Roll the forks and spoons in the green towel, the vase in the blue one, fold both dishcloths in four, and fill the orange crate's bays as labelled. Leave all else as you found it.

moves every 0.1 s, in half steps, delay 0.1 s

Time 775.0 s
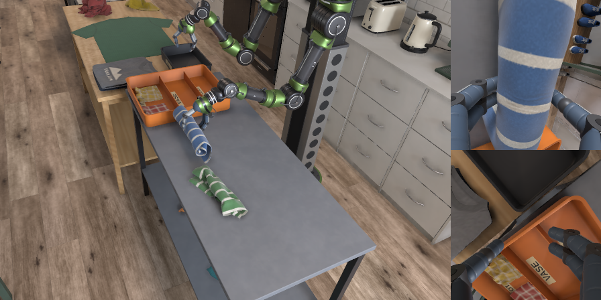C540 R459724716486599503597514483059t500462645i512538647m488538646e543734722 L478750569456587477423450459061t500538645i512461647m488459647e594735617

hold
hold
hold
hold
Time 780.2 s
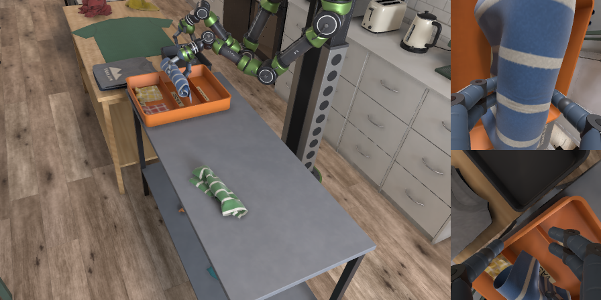C540 R459725716486599503597514483059t500462645i512538647m488538646e543734722 L453737660453585476425447460061t500538645i512461647m488459647e569721649

L504534500
L504522500
hold
hold
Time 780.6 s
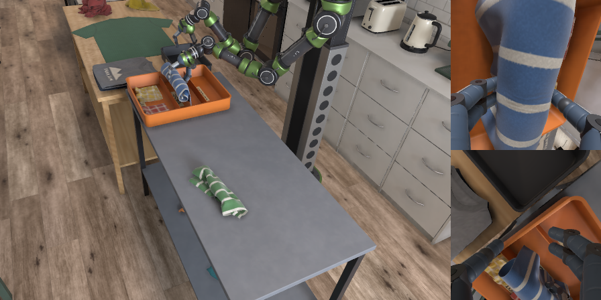C540 R459725716486599503597514483059t500462645i512538647m488538646e543734722 L453743660453585476425447460061t500538645i512461647m488459647e571722648

hold
hold
hold
L504496497
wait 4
L490498493
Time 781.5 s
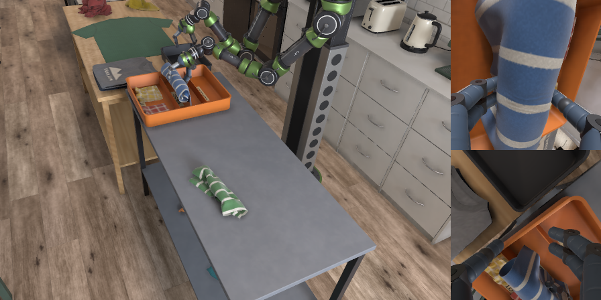C540 R459725716486599503597514483059t500462645i512538647m488538646e543734722 L453743660453585476425447460061t500538645i512461647m488459647e571722648

L477500487
L468500483
L467504480
L470504484
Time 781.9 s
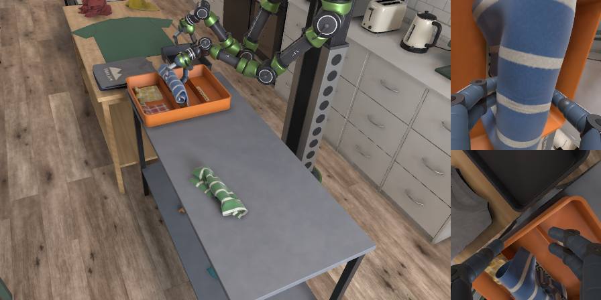C540 R459725716486599503597514483059t500462645i512538647m488538646e543734722 L449744658453585476425447460061t500538645i512461647m488459647e568720648

L474506485
L481508489
L488510492
L497514496
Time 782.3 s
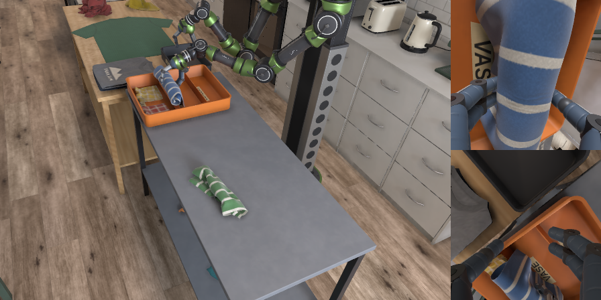C540 R459725716486599503597514483059t500462645i512538647m488538646e543734722 L444746656453585476425447460061t500538645i512461647m488459647e564717648

L503514499
L508512502
L512510503
L517506506
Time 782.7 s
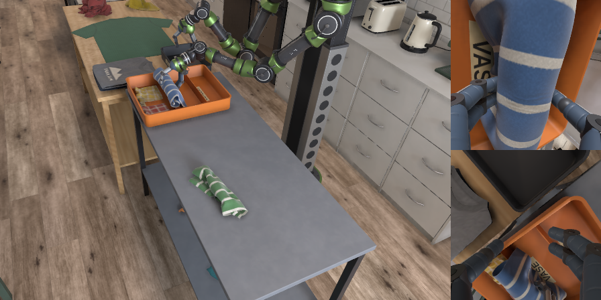C540 R459725716486599503597514483059t500462645i512538647m488538646e543734722 L443749656453585476425447460061t500538645i512461647m488459647e564717647

L519504507
L519504507
L519506507
L519508507
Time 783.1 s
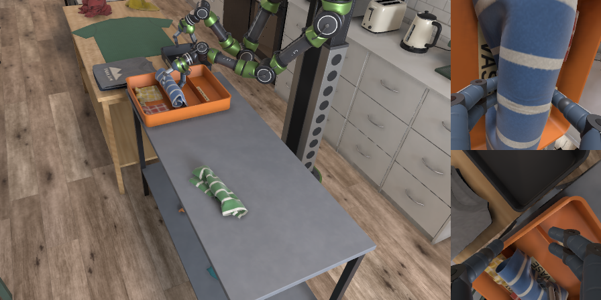C540 R459725716486599503597514483059t500462645i512538647m488538646e543734722 L446750657453585476425447460061t500538645i512461647m488459647e566719648

L519512507501500498500
L519514507502500496500
L519516507
L520516505503500495500
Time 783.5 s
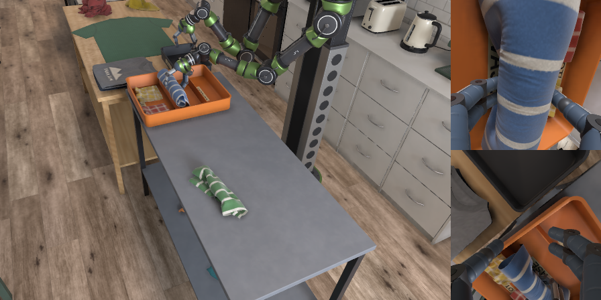C540 R460725716486599503597514483059t500462645i512538647m488538646e543734722 L449752659454585476424448460061t500538645i512461647m488459647e568720648

L518516504503500495500
L515512505503500493500
L515510505503500493500
L513510504504500491500
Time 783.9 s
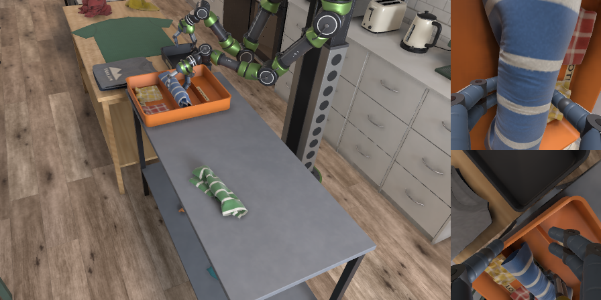C540 R459725716486599503598514483059t500462645i512538647m488538646e543734722 L452755660457587477423452459061t500538645i512461647m488459647e570721648

L513510504504500491500
L513512504507500490500
L513512504507500490500
L512512503505500489500
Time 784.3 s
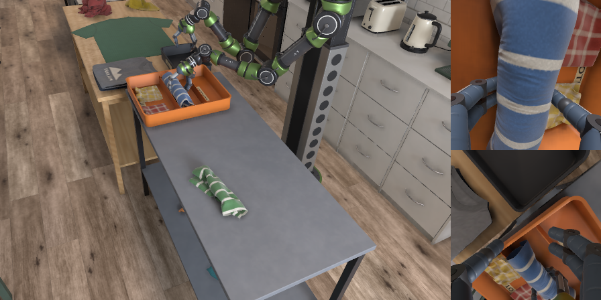C540 R459725716486599503597514483059t500462645i512538647m488538646e543734722 L454758661462591480420457458061t500538645i512461647m488459647e570721648

L512510503505500489500
L512510503505500489500
L512510503505500489500
L512510503504500491500
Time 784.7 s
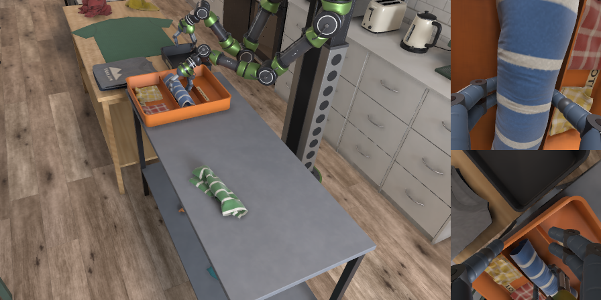C540 R459725716486599503597514483059t500462645i512538647m488538646e543734722 L456760661468593483417464456061t500538645i512461647m488459647e569721648

L510508503504500491500
L508504502
hold
hold
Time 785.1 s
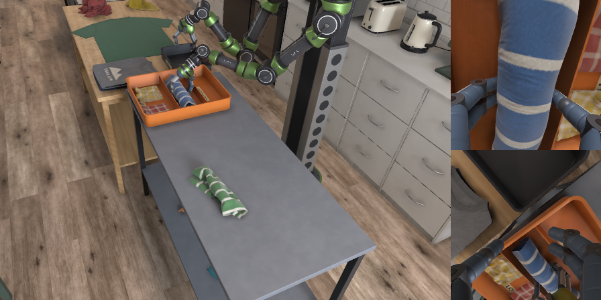C540 R459725716486599503597514483059t500462645i512538647m488538646e543734722 L457762662473595485416469456061t500538645i512461647m488459647e568720647

hold
hold
L503498499
hold
L503500499
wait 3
L503500499502500501500t500478495i500518497m500519497
Lt500489499i500509499m500510499
Lt500503501i500498500m500500499
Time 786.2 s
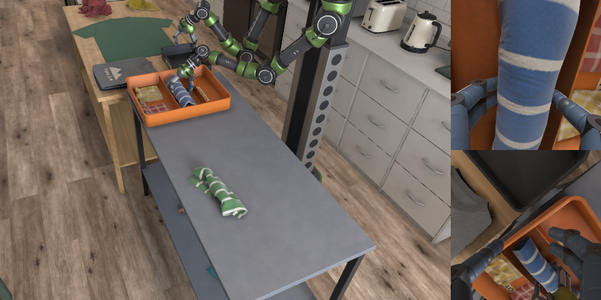C540 R459725716486599503597514483059t500462645i512538647m488538646e543734722 L457762662473595486416469456061t500538645i512461647m488459647e568720647

Lt500508501i500494500m500496500
Lt500509500i500494500
Lm500496500
Lt500502500m500498500
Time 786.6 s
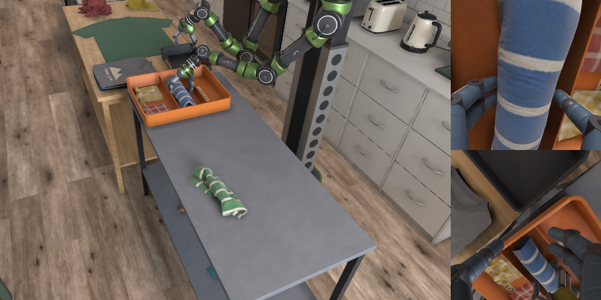C540 R459725716486599503597514483059t500462645i512538647m488538646e543734722 L457763662473595486416469456073t500545646i512456647m488456647e568720647

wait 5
L503496499
hold
L503492499t500501500
L502488501501500498500
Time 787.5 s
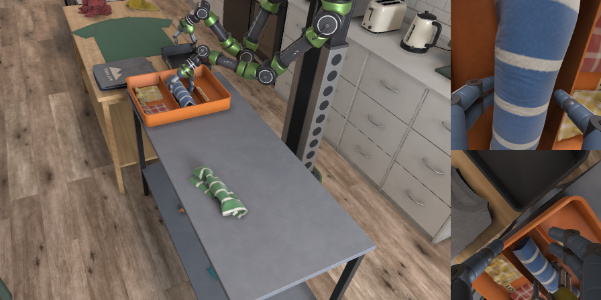C540 R459725716486599503597514483059t500462645i512538647m488538646e543734722 L457762662473595486416469456074t500546646i512455647m488455647e568720647

L504484502502500496500i500499500m500499500
L504482500503500495500t500501500
L504482500503500495500t500502500i500498500m500499500
L504480500503500495500m500499500
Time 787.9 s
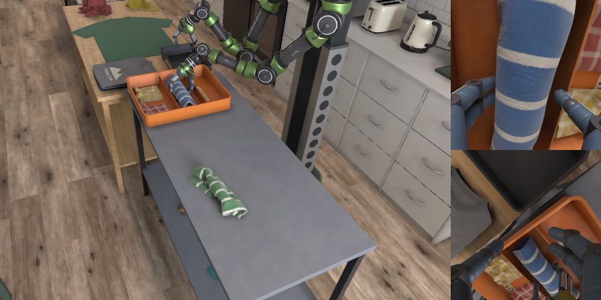C540 R459725716486599503597514483059t500462645i512538647m488538646e543734722 L457760662475596487415471455075t500547646i512454647m488454647e567720647

L504478500503500495500t500502500m500498500
L506474496503500495500i500499500m500499500
L507468495503500495500t500502500i500498500m500498500
L509460491504500495500
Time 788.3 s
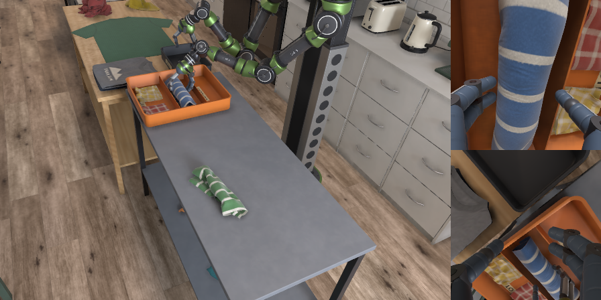C540 R459725716486599503597514483059t500462645i512538647m488538646e543734722 L458757662478597488414475455078t500548646i512453647m488453647e566719648

L512450488505500494500t500502500i500497500m500497500
L514444485503500493500i500498500m500498500
L514440485503500493500t500502500i500497500m500497500
L512440484503500493500t500502500i500498500m500498500
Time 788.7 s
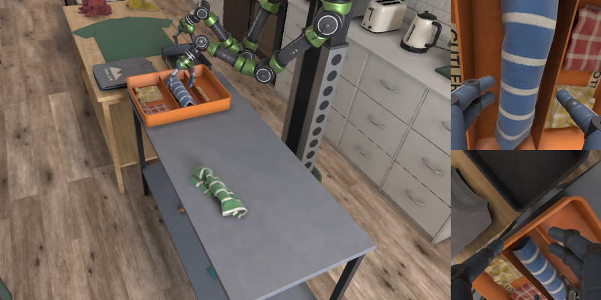C540 R459725716486599503597514483059t500462645i512538647m488538646e543734722 L459749661481598491413479454083t500550646i512451647m488451647e565718647

L513438482503500493500t500503500i500498500m500498500
L513438482503500493500
L513450486503500493500
L509470491i500499500m500499500
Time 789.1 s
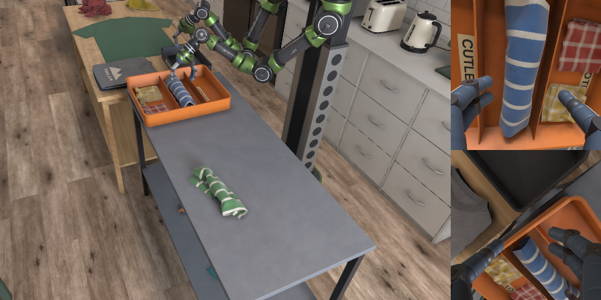C540 R459725716486599503597514483059t500462645i512538647m488538646e543734722 L461738658486599493413484454087t500553646i512449647m488449647e562716646

L506488496
hold
hold
hold
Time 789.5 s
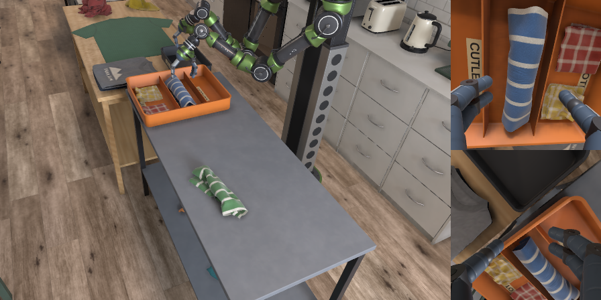C540 R459725716486599503597514483059t500462645i512538647m488538646e543734722 L462735657488599494412486454088t500553646i512448647m488448647e561715645

R498502462498492499500t500491500i500508500m500508500 L504498473502500501500t500509500i500491500m500491500
R494508424498484499500t500483500i500517500m500517500 L506500445
R490510396496480498500t500476500i500524500m500524500 L509500425504500500500
R491512389497480496500t500481500i500520500m500520500 L509500420
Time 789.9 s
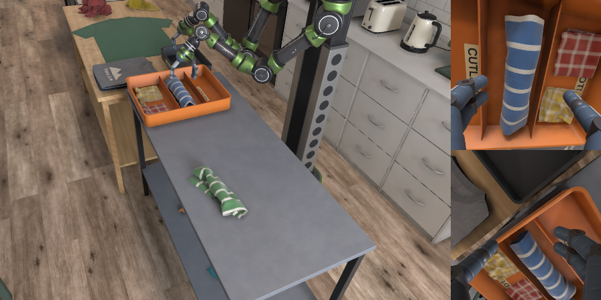C540 R458726708487599501598513488081t500450646i512548647m488548647e543734720 L463735651488599494412486454103t500561646i512441647m488441647e562716644

R490512391497480496500 L508500422504498500500
R490512391496480498500 L509500425504498500500
R491512394496478498500 L509500425504498500500
R490512391496478498500 L510500423504500500500
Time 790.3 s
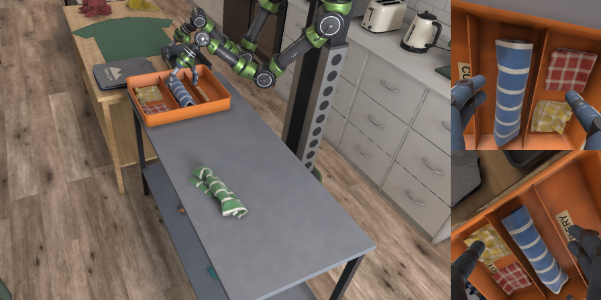C540 R456728689489599498599511500112t500435646i512564647m488564647e540732714 L464735638488599497413488453105t500562646i512440647m488440647e563718637

R490512391496478498500 L510500423505500498500
R490512391495480497500 L510500423
R490512391495480497500 L508500422503498499500
R492512392496480498500 L509500425503498499500
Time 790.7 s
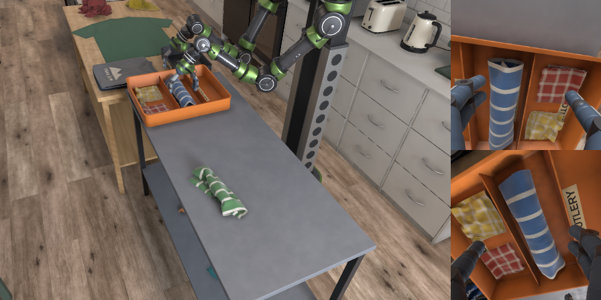C540 R454731669491600495599509513112t500435646i512564647m488564647e537730708 L465735624489599500413490452105t500562646i512440647m488440647e564720630

R492512392496478498500 L509500425504498500500
R490510391496478498500 L509500425504500500500
R489512393497480496500 L508500422504500500500
R489512393495480496500 L508500424504500500500
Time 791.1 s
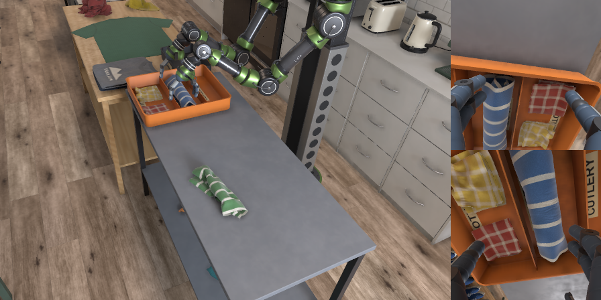C540 R451733650494600492596508526112t500435646i512564647m488564647e533726700 L466736611489599502413492452105t500562646i512440647m488440647e565720624

R489512393495480497500 L509500425
R491510398496480498500 L509500429503498499500
R496506429 L508498451
R500502467497494501500
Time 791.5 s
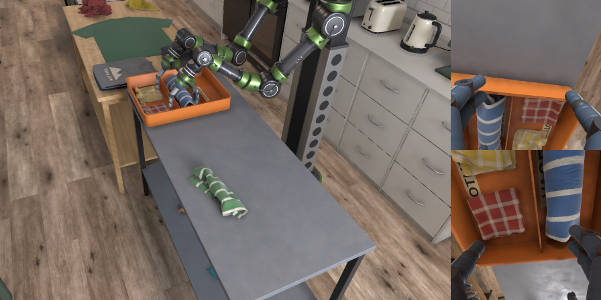C540 R449736631497600490593506537112t500435646i512564647m488564647e529720692 L467736597490599505413493451105t500562646i512440647m488440647e565720618

R501500494497498501500 L503498495500500500500
hold
hold
hold
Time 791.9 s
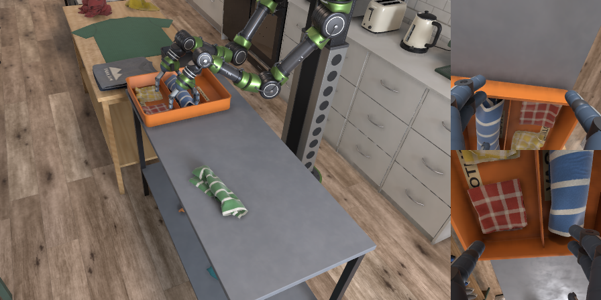C540 R449736629497599489592507539112t500435646i512564647m488564647e528719690 L467736596490599505413494451105t500562646i512440647m488440647e565720616

hold
B500502500
B500508500
B500516500
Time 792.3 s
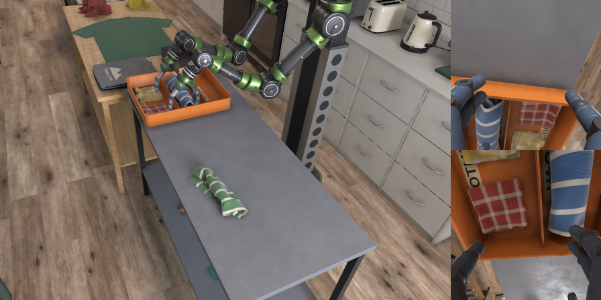C540 R449736628497599489592507539112t500435646i512564647m488564647e528719690 L467736595490599505413494451105t500562646i512440647m488440647e565720616

B500524499
B500532499
B500540500
B500547500
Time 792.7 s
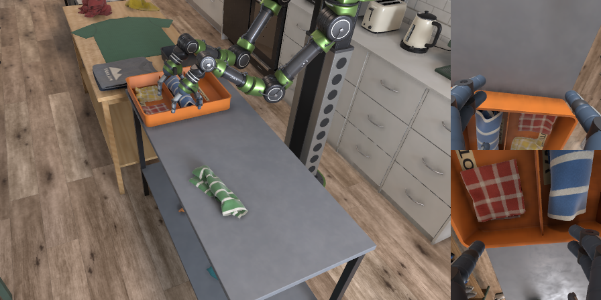C540 R454736618497599489592507538112t500435646i512564647m488564647e533719681 L472736585490599505413494451105t500562646i512440647m488440647e569720607

B500553499
B500557499
B500561499
B500565499
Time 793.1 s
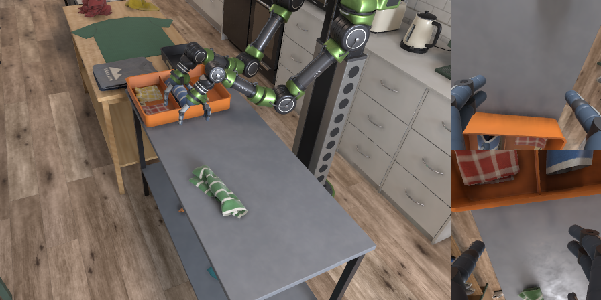C540 R464736597497599489592507538112t500435646i512564647m488564647e542719661 L482736564490599505413494451105t500562646i512440647m488440647e578720587

B500568499
B500569500
B500569500
B500568499
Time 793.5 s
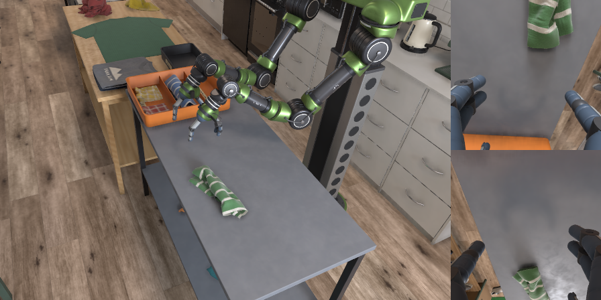C540 R477736570497599489592507538112t500435646i512564647m488564647e555719634 L495736536490599505413494451105t500562646i512440647m488440647e591720560

B500566499
B500563499
B500559499
B500555499
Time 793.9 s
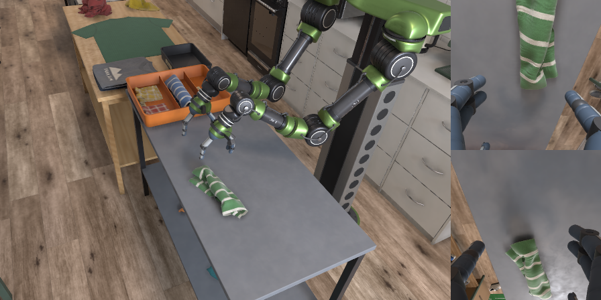C540 R489736544497599489592507538112t500435646i512564647m488564647e567719608 L507736511490599505413494451105t500562646i512440647m488440647e603720534

B500550500
B500544500
B500536499
B500528499
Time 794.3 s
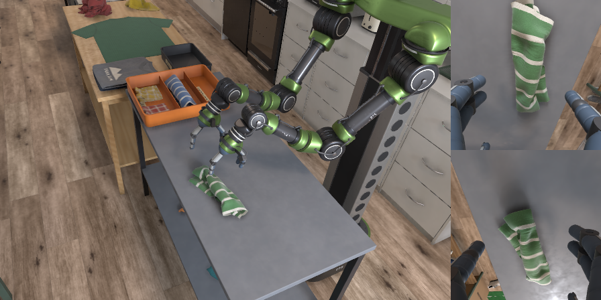C540 R498736525497599490592507538112t500435646i512564647m488564647e576719588 L516736491490599505413494452105t500562646i512440647m488440647e612720514

B500521500
B500513500
hold
hold
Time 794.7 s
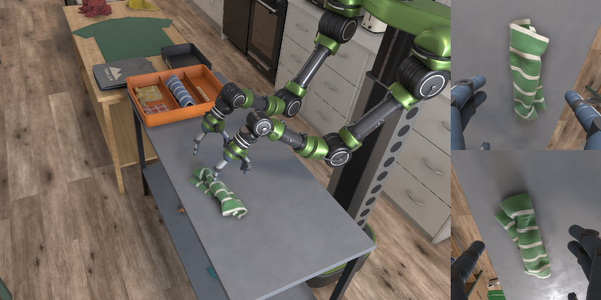C540 R501736518497599490592507538112t500435646i512564647m488564647e581719579 L519736484490599505413494452105t500562646i512440647m488440647e616720505

hold
hold
hold
hold
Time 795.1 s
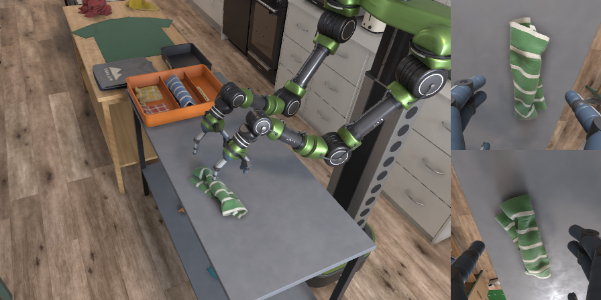C540 R500736519497599489592507537112t500435646i512564647m488564647e581719579 L518736485490599505413494452105t500562646i512440647m488440647e616720505

hold
hold
hold
R497518492501498498500t500497500i500503500m500503500 L500518500501500498500t500501500i500498500m500498500
